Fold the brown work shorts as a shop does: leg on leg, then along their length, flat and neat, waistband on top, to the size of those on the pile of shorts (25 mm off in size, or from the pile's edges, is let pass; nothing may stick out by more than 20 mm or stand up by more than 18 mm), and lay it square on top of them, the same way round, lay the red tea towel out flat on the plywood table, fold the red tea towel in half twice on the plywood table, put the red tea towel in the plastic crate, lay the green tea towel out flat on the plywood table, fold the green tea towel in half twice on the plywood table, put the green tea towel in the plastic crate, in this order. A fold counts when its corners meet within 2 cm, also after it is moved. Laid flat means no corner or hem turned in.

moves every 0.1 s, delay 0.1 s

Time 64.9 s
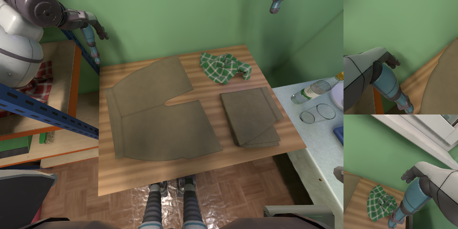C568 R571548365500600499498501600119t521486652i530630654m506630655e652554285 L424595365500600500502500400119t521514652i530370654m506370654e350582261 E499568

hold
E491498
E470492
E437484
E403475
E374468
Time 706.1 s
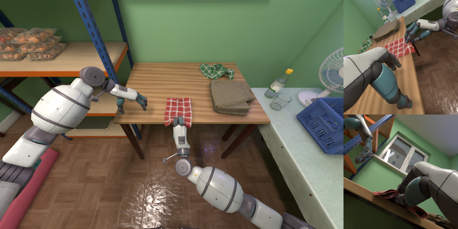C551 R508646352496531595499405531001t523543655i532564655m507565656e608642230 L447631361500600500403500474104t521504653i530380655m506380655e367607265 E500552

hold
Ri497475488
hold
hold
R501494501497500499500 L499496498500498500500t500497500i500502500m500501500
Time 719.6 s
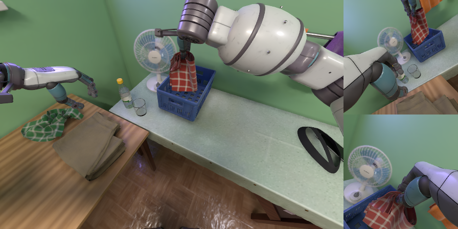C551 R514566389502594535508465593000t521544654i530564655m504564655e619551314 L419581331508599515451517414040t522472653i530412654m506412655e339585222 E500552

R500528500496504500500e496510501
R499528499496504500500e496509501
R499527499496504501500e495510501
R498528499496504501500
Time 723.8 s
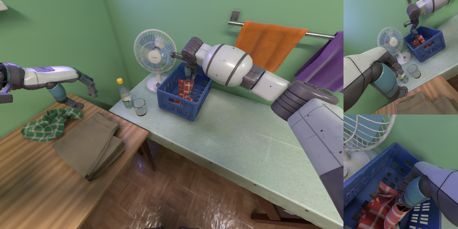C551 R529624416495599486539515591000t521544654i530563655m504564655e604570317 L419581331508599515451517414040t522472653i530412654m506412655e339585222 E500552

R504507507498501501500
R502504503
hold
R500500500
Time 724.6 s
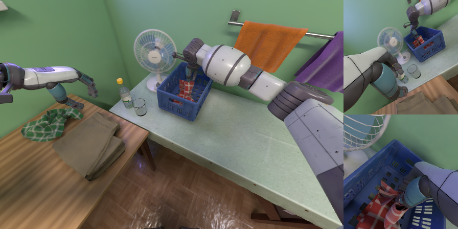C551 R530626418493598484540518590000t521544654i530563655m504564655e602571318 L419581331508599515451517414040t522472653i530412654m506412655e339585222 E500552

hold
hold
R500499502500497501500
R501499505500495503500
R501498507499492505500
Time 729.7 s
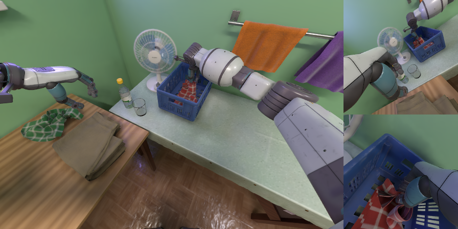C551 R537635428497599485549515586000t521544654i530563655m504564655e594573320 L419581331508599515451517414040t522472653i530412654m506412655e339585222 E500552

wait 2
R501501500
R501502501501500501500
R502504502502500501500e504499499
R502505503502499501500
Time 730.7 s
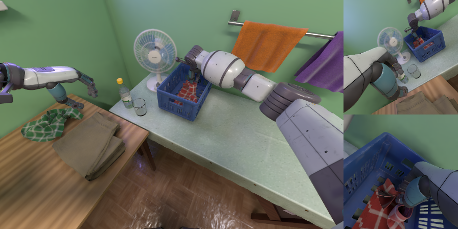C551 R538637429496599488548512587000t521544654i530563655m504564655e596573319 L419581331508599515451517414040t522472653i530412654m506412655e339585222 E500552

R501506502502499500500
R501506502502499500500
R501506502502499500500
R501506501
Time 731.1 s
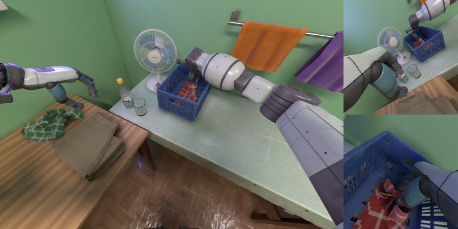C551 R538639430496599491547510588000t521544654i530563655m504564655e597575319 L419581331508599515451517414040t522472653i530412654m506412655e339585222 E500552

R501506501502499500500
R501506501
R501506501
R500505502501500499500
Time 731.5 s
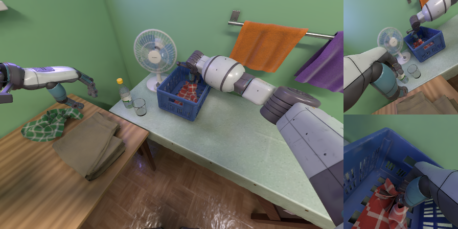C551 R539642431496600492546509589000t521544654i530563655m504564655e597576318 L419581331508599515451517414040t522472653i530412654m506412655e339585222 E500552

R500506501
R500506501501499500500
R500506500501499500500
hold
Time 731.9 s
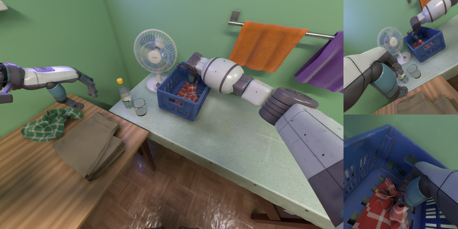C551 R539644431496600494545507589000t521544654i530563655m504564655e597577318 L419581331508599515451517414040t522472653i530412654m506412655e340585222 E500552

R500502500
hold
hold
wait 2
R500500499501500499500t505539483i498478489m503489494
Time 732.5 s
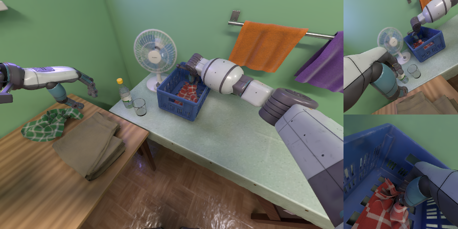C551 R539645431497600494545507589000t521544654i530563655m504564655e597578317 L419581331508599515451517414040t522472653i530412654m506412655e339585222 E500552

R500499499502500499500t503524491i499491495m502498497
R500499499502500499500t501502497i499511500m501511499
R500498500503500498500t500490499i499515500m500514499
R499498500503500498500t500487500i499516500m500515501
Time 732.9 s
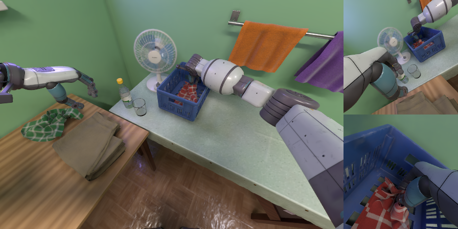C551 R539644431498600496545504589004t521546652i530570655m506571654e598578317 L419581331508599515451517414040t522472653i530412654m506412655e339585222 E500552

R500498500504500498500i500511500m500509501
R501499500503500498500t500496500i500504500m500503500
R501499500503500499500
R500499501502500499500t500501500i500499500m500499500
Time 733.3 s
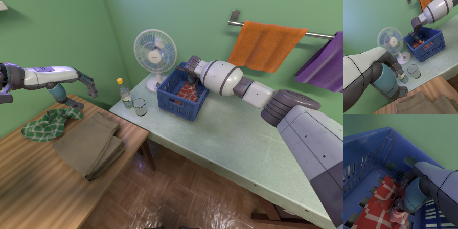C551 R539644432501600501545499589028t521534653i530583655m506582654e599578317 L419581331508599515451517414040t522472653i530412654m506412655e339585222 E500552

R500500500502500499500i500499500
R500500500
Rt500505499i500496499m500499499
Rt501509498i500494499m500498499
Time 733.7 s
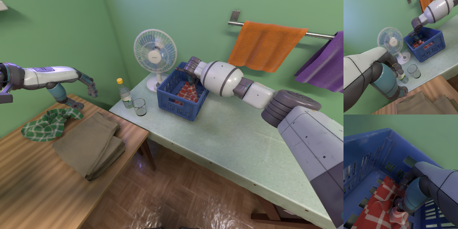C551 R539644432502600503545496589026t521535653i530581655m506581654e599578316 L419581331508599515451517414040t522472653i530412654m506412655e339585222 E500552

Rt501507499i500496499
Rt500502500
R500498501t500498501i500501501
R501494503502500499500m500500501
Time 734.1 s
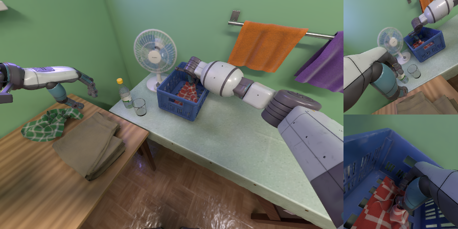C551 R539644432502600503545496589015t522542652i529576653m506580653e599578316 L419581331508599515451517414040t522472653i530412654m506412655e339585222 E500552

R502488504505499498500t500498501e505493501
R502483504507498497500m500499501
R502478503506498497500
R501477500504497498500i500499500m500498500
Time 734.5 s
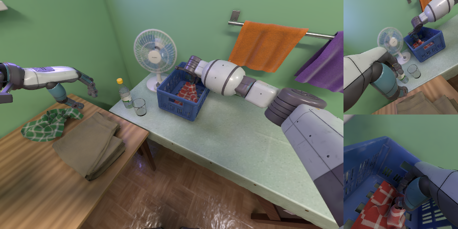C551 R540638434505599510543489589019t522539653i529578655m506579655e601576316 L419581331508599515451517414040t522472653i530412654m506412655e339585222 E500552

R502476498501497499500t499496500i500502500m500501500
R503477497500496500500t499495500i500504500m500503500
R501483498
R501492499
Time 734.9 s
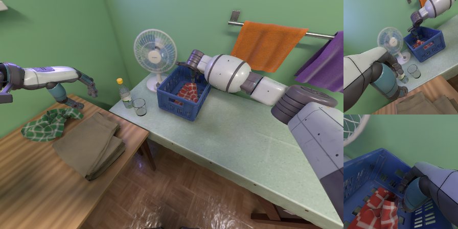C551 R541629433505599513539486591024t521535653i529580655m506580655e605573316 L419581331509599515451517414040t522472653i530412654m506412655e339585222 E500552

Re501496501
hold
hold
hold
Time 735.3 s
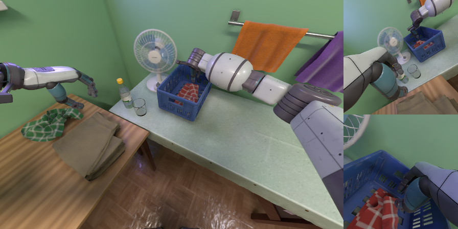C551 R541628433505599513539486591027t521534653i530581655m506581655e606572316 L419581331508599515451517414040t522472653i530412654m506412655e339585222 E500552

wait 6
R499500499
R497500498499498500500
R496500498
R495500498498497501500
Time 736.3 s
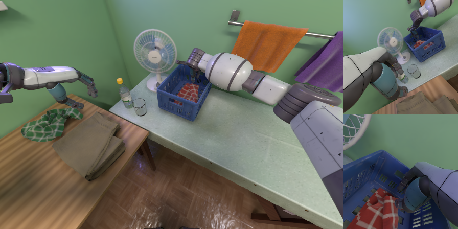C551 R540628432505599512538487592027t521534653i530581655m506581655e606572316 L419581331508599515451517414040t522472653i530412654m506412655e339585222 E500552

R495501497498497501500
R495501497
R495502497499498500500
R495501497498497500500
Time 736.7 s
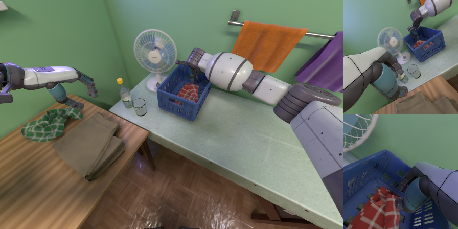C551 R538628431504599510535489593027t521534653i529581655m506581655e606572316 L419581331508599515451517414040t522472653i530412654m506412655e339585222 E500552

R495501497498497501500
R495501497498497501500
R495503497498497501500
R496503497498497501500
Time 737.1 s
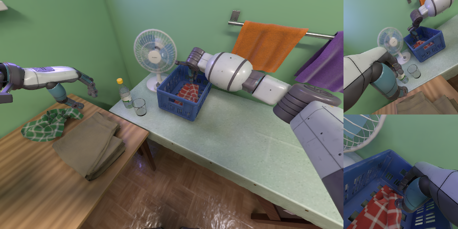C551 R536629430503600508531492595027t521534653i529581655m506581655e606572316 L419581331508599515451517414040t522472653i530412654m506412655e339585222 E500552

R496502497
R496502497499497500500
R495502497498497500500
R496503497498497500500
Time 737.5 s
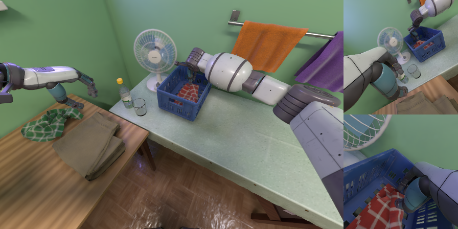C551 R534630429502600506528494596027t521534653i530581655m506581655e606572315 L419581331508599515451517414040t522472653i530412654m506412655e339585222 E500552

R496503498498498501500
R496503497498497501500
R496503497
R496503497499497501500
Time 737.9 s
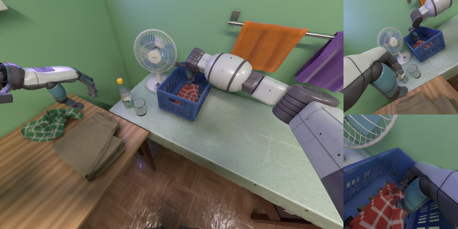C551 R533631427501600503524497597027t521534653i529581655m506581655e606573316 L419581331508599515451517414040t522472653i530412654m506412655e339585222 E500552

R496504497499497501500
R497503497499497500500
R497504497499498500500
R497504497499498500500
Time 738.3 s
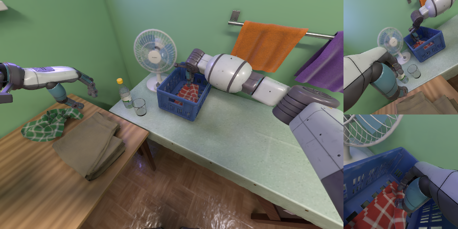C551 R531632426500600502520498598027t521534653i529581655m506581655e606573315 L419581331508599515451517414040t522472653i530412654m506412655e339585222 E500552

R496504497499498500500
R496504496499498500500e501498500
R496504496499498501500
R497504497500498501500
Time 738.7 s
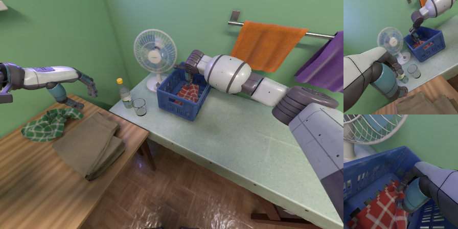C551 R530634425500600500517499599027t521534653i529581655m506581655e606573315 L419581331508599515451517414040t522472653i530412654m506412655e339585222 E500552

R498504498500498500500
R498505498
R497505498500499500500
R497506497500498500500
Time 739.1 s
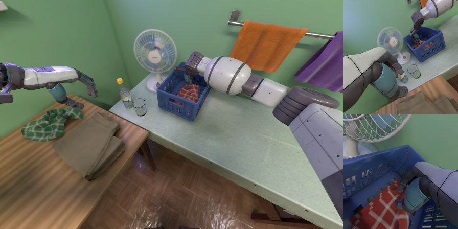C551 R529635424500600500515500599027t521534653i529581655m506581655e606574315 L419581331508599515451517414040t522472653i530412654m506412655e339585222 E500552

R498505497500498500500
R498505497500498500500
R497504498
R498505498500499500500
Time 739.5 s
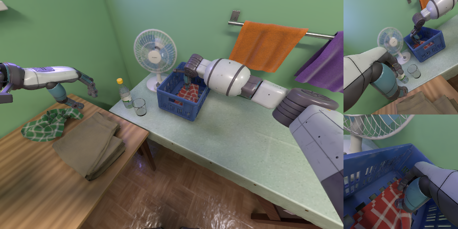C551 R528638422500600500512500599027t521534653i529581655m506581655e606575314 L419581331508599515451517414040t522472653i530412654m506412655e339585222 E500552

R498505499500498500500
R499506499
R499506499500499500500
R499507498500499500500
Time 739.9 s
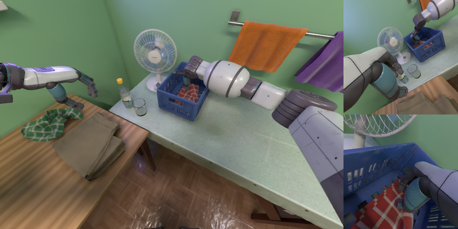C551 R527640422500600500510500599027t521534653i529581655m506581655e606576314 L419581331508599515451517414040t522472653i530412654m506412655e339585222 E500552

R499506498500498500500
R499506499
R500506499
R500507499500499500500
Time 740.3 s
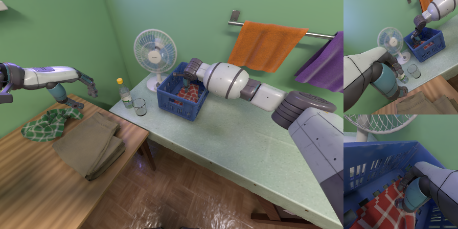C551 R526642421500600500508500600027t521534653i529581655m506581655e606577313 L419581331508599515451517414040t522472653i530412654m506412655e339585222 E500552

R500506500
R500506500
R500506500
R501506500
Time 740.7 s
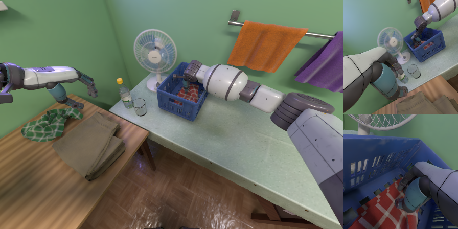C551 R526645421500600500507500600027t521534653i529581655m506581655e606578313 L419581331508599515451517414040t522472653i530412654m506412655e339585222 E500552

R501506500500499500500
R500506499e501499500
R500505499
R500502500
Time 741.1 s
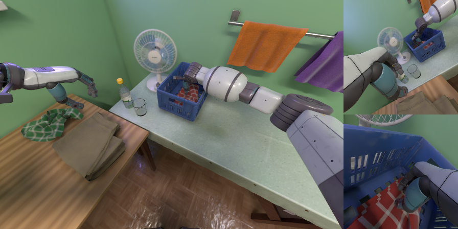C551 R527647421500600500506500600027t521534653i529581655m506581655e606579313 L419581331508599515451517414040t522472653i530412654m506412655e339585222 E500552

hold
R500500500
hold
R501500500
R503500500
R505500499500501500500
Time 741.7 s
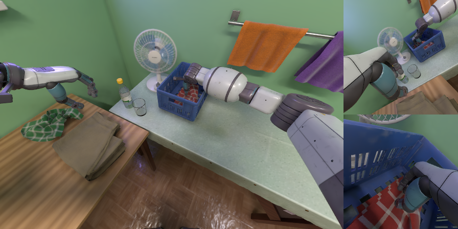C551 R527648421500600500506500600027t521534653i529581655m506581655e606579313 L419581331508599515451517414040t522472653i530412654m506412655e339585222 E500552

R506500499500502499500
R506500499
R505501500500501499500
R506501499
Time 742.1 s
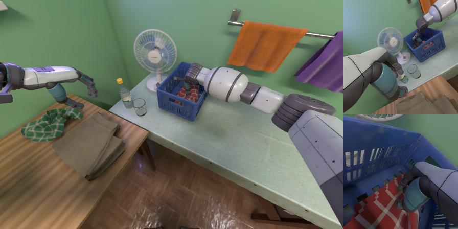C551 R529648421501600500508500600027t521534653i529581655m506581655e607579312 L419581331508599515451517414040t522472653i530412654m506412655e339585222 E500552

R506500499499501499500
R506500499499502499500
R506500500
R506501500500502499500
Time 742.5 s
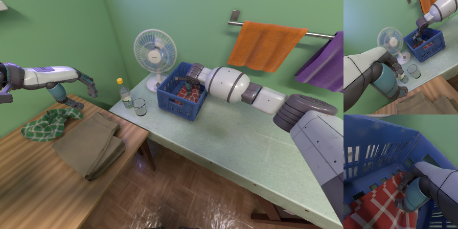C551 R531648420502600499510500600027t521534653i529581655m506581655e608579312 L419581331508599515451517414040t522472653i530412654m506412655e339585222 E500552

R506500500500502499500
R506500499500502499500
R506500500500503499500
R506500500500503498500
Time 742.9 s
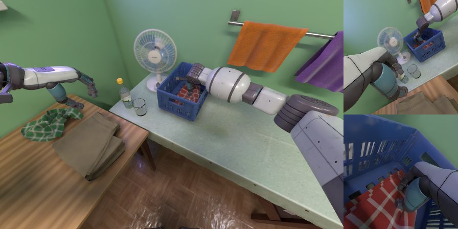C551 R534648420503600499512500599027t521534653i529581655m506581655e609579311 L419581331508599515451517414040t522472653i530412654m506412655e339585222 E500552

R506500500500503498500
R506499500500503498500
R506499500499503499500
R505499500499503498500
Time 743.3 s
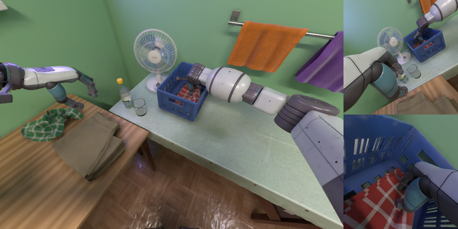C551 R536648420506600499517500599027t521534653i529581655m506581655e609579311 L419581331508599515451517414040t522472653i530412654m506412655e339585222 E500552

R506500500500503498500
R505499500500503498500
R506499500500504498500e500496502
R505499500
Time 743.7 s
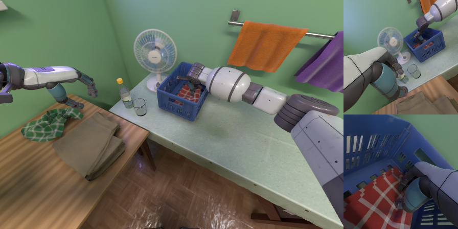C551 R539648420508600498521500598027t521534653i529581655m506581655e609579311 L419581331508599515451517414040t522472653i530412654m506412655e339585222 E500552

R505500500499503499500
R504500500499502499500
hold
hold
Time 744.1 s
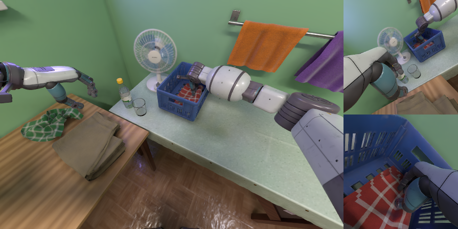C551 R541647420509600497525500597027t521534653i529581655m506581655e608577312 L419581331508599515451517414040t522472653i530412654m506412655e339585222 E500552

R500500500
hold
R501499501500501500500
R502498501500502499500
R504497501500503499500
R504497501500503498500
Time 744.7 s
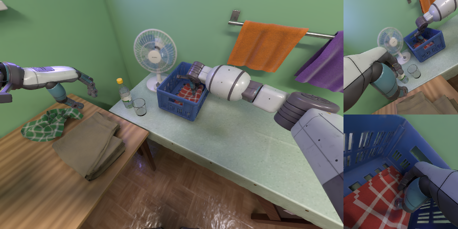C551 R542647420510599497527500596027t521534653i529581655m506581655e608577312 L419581331508599515451517414040t522472653i530412654m506412655e339585222 E500552

R505497501500503498500
R505497501499503498500
R505497501499503499500
R505498501500503499500
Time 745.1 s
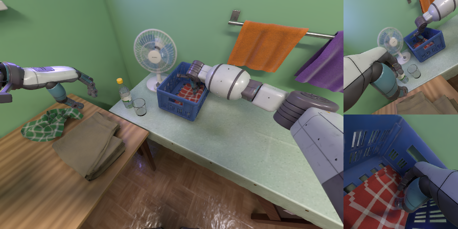C551 R544645421512599496531500595027t521534653i529581655m506581655e607577313 L419581331508599515451517414040t522472653i530412654m506412655e339585222 E500552

R506499500500503498500
R506500500500503498500
R505499500499503499500
R506500500
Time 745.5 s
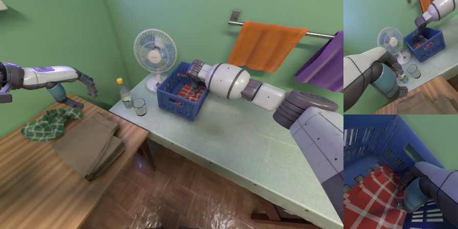C551 R546645421514599495535499594027t521534653i529581655m506581655e607576313 L419581331508599515451517414040t522472653i530412654m506412655e339585222 E500552

R506500500499502499500
R506500500500503499500
R505500499500503499500
R506500499500502499500
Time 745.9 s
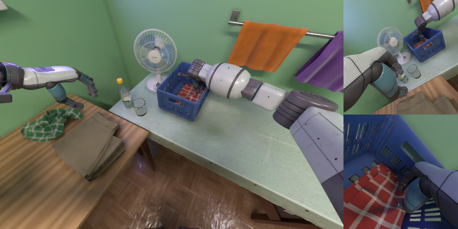C551 R548645421515599494538500592027t521534653i529581655m506581655e607576313 L419581331508599515451517414040t522472653i530412654m506412655e339585222 E500552

R505500499499502499500
R504500499
R501500500
hold
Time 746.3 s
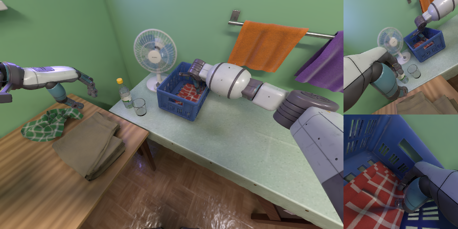C551 R550645420516598493540500591027t521534653i529581655m506581655e607576313 L419581331508599515451517414040t522472653i530412654m506412655e339585222 E500552

hold
hold
R500494500501500500500e502494501
R499488500501500501500
R498480501501500502500
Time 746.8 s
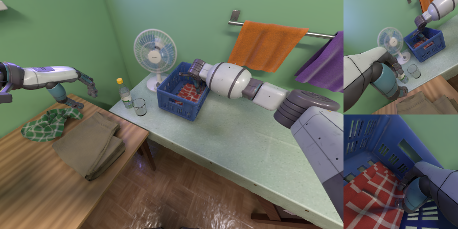C551 R550644420516599494540500591027t521534653i529581655m506581655e607576313 L419581331508599515451517414040t522472653i530412654m506412655e339585222 E500552

R497479501501500502500
R496477503501500502500
R494479505501499503500
R491480508502499504500
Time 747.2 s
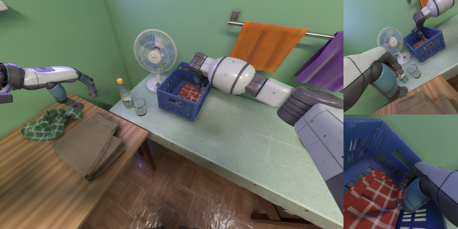C551 R549635421513599495540499592027t521534653i529581655m506581655e609573314 L419581331508599515451517414040t522472653i530412654m506412655e339585222 E500552

R489480510502499504500e497492505
R487482512502499505500e494492506
R486486513502499505500
R485491513502500505500
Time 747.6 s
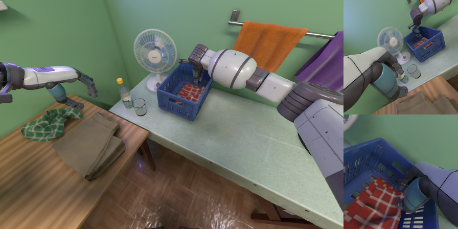C551 R544628426506600498539500592027t521534653i529581655m506581655e608570315 L419581331508599515451517414040t522472653i530412654m506412655e339585222 E500552

R486494512502500504500
R489496510502500503500
R492498507501500502500
R496500504
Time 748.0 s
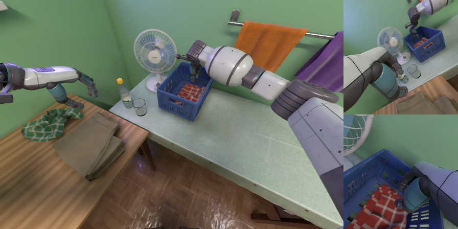C551 R538625430501600500539499592027t521534653i529581655m506581655e604570317 L419581331508599515451517414040t522472653i530412654m506412655e340585222 E500552

hold
hold
hold
R497504497499500501500
R494508493497500502500
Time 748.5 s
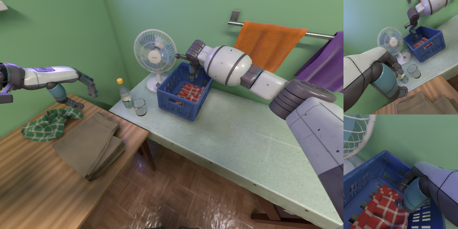C551 R538625431501600500539500592027t521534653i529581655m506581655e602570318 L419581331508599515451517414040t522472653i530412654m506412655e339585222 E500552

R491514490495500503500
R491517490494500503500
R491520490493500503500e494506501
R493521492493500503500e494505501
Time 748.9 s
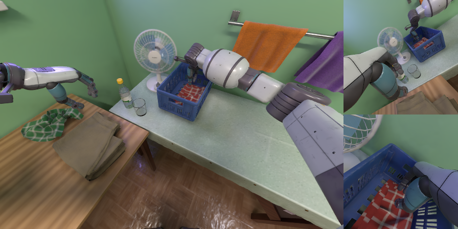C551 R534631427497600493539508592027t521534653i529581655m506581655e601572318 L419581331508599515451517414040t522472653i530412654m506412655e339585222 E500552

R494522494495499503500
R495522495497499502500
R497521497
R498520498
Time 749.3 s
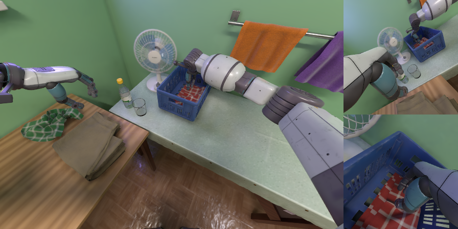C551 R532640424494599486538515591027t521534653i529581655m506581655e599575317 L419581331508599515451517414040t522472653i530412654m506412655e339585222 E500552

R499516499
R500512499
R500506499
R500503499
